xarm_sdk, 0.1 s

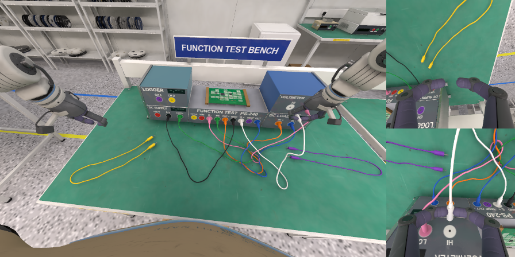R 499 -373 1004, 26 0 -97, 0 100 0, 6, tips 0 -12 130, 0 11 130. L 367 372 1043, 29 -3 -96, 10 99 0, 19, tips 0 18 130, 0 -17 130. Base. Camera 97 8 1383, 64 6 -77, 10 -99 0
right.set_servo_cartesian([499.3, -372.7, 1004.5, 179.8, 14.8, -179.9])
right.set_gripper_position(42)
right.move_thumb(0.0, -12.0, 129.7)
right.move_index(0.0, 10.8, 130.2)
left.set_servo_cartesian([367.4, 371.8, 1042.8, -179.8, 17.0, 174.2])
left.set_gripper_position(126)
left.move_thumb(0.0, 18.2, 129.9)
left.move_index(0.0, -17.1, 130.4)
base.move(0.0, 0.0, 0.0)

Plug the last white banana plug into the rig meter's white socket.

right.set_servo_cartesian([513.9, -372.0, 1003.7, 180.0, 13.6, -179.2])
right.set_gripper_position(0)
right.move_thumb(0.0, -3.4, 124.9)
right.move_index(0.0, -3.1, 121.7)
left.set_gripper_position(125)
left.move_thumb(0.0, 17.9, 129.7)
left.move_index(0.0, -17.3, 130.6)
